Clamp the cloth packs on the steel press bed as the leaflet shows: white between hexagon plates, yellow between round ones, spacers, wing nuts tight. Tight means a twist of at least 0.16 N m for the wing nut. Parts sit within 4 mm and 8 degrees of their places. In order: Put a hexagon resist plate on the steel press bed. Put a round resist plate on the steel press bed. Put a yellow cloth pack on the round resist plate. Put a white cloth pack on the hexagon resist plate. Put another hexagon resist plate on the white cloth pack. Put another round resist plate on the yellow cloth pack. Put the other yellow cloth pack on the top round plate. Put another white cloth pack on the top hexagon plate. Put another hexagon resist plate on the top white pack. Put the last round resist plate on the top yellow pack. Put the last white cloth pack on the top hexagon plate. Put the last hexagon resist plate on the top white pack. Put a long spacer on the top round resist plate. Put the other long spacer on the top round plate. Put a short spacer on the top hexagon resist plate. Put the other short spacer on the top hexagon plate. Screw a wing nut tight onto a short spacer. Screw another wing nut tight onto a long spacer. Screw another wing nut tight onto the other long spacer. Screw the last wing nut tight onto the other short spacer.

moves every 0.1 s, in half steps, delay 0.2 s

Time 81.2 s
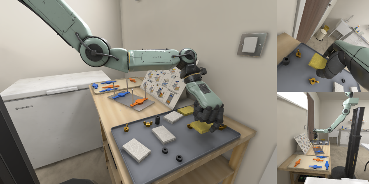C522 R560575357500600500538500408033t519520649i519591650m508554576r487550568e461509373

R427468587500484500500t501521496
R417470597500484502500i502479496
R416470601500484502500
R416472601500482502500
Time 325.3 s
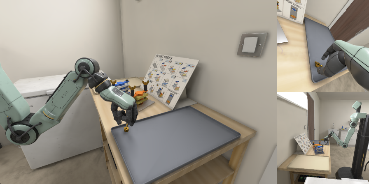C522 R483581366500600500597500477019t520530648i520583650m508552590r486548579e388578355

R498524500
R500512500
hold
hold
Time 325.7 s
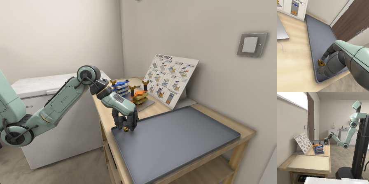C522 R483587366500600500597500477019t520530648i520583650m508552590r486548579e384579354

Rt500502500i500497500
Rt500504500i500496500
Ri500495500
Rt499504500i500495500
Rt500503500i501494500
Rt500503500i501494500
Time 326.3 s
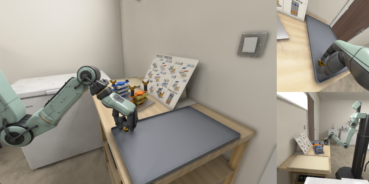C522 R483587366500600500597500477014t520533648i520581650m508552590r486548579e384579354

Rt500503500i501493499
Rt500503500i501493499
Rt500503500i501494500
Rt500501499i500497499m500500499
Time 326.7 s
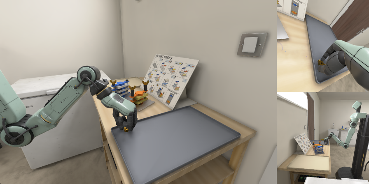C522 R483587366500600500597500477008t520536648i521575651m508553590r486548579e384579354

Rt501505499i501493498m500500496r500501497
Rr500500496
Rt500507499i501493498m500500496
Rm500500496r500500497
Rm500500496r500500497
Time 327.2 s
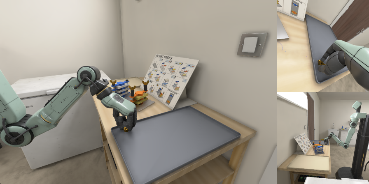C522 R483587366500600500597500477007t520537648i521573650m508553587r486549578e384579354

Rm500500496r500501497
Rm500500496r500501497
R500482502500498500500
R501448504500496500500m500501497r500501497
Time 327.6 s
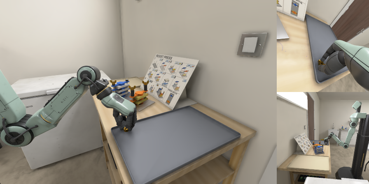C522 R483587366500600500597500477006t519537649i521573650m508553582r486549573e384579354

R509418524500484500500
R521404555500464502500
R530406584500450502500
R534416601500444500500
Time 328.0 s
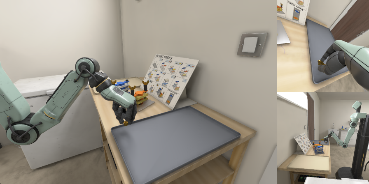C522 R484577368501600500598499483007t519537649i521573650m508554578r486550570e391578356

R535424609502444500500
R534430615502446500500
R530446621502446500500
R525466628502444500500
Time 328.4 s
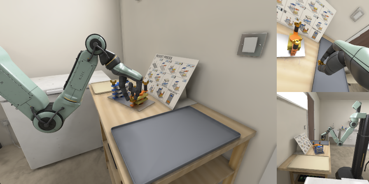C522 R490559389500600499598500522007t519537649i521573650m508554578r486550569e412569363

R515482634502444500500
R505492636502446498500
R493498635504446499500
R479500634504444499500
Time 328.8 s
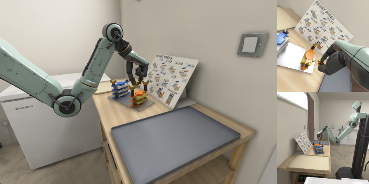C522 R495551413499600499583501556007t519537649i521573650m508554578r486550569e424559375

R463500631502446498500
R448500626502446498500
R439500616504448501500
R440504604504452501500
